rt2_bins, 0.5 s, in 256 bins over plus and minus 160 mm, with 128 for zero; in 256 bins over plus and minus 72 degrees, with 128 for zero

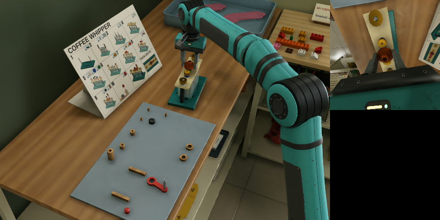R 478 -688 142, 0 0 -100, 97 -22 0, 39. Camera 458 527 980, 7 -74 -67, -100 -10 1

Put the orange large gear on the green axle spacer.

0 128 128 119 128 128 128 187
